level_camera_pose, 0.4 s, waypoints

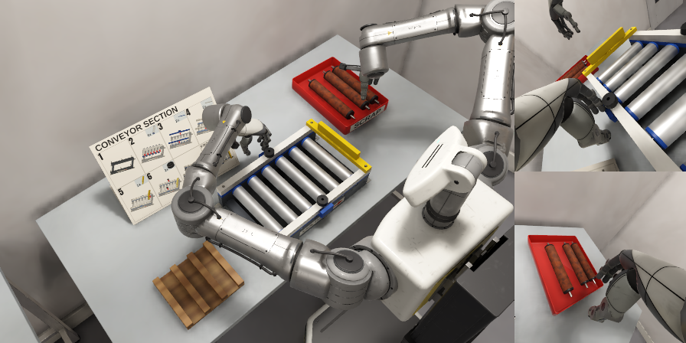R 328 1081 1101, 0 100 0, 35 0 94, 59, tips 12 13 134, 25 88 136, 7 88 136, -12 89 131. L -40 1190 937, 1 100 0, -87 1 -50, 40, tips 14 -23 134, 24 -76 135, 6 -81 136, -11 -79 131. Base. Camera 1303, -2 82 58, 100 3 0
R582770525500600500535500594059t500500500i500500500m500500500r500500500 L490798484501600500413501450040t500500500i500500500m500500500r500500500 B500500500

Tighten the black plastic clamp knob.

Rt500500501 L500798483501600500413500450042i501494500m501501499
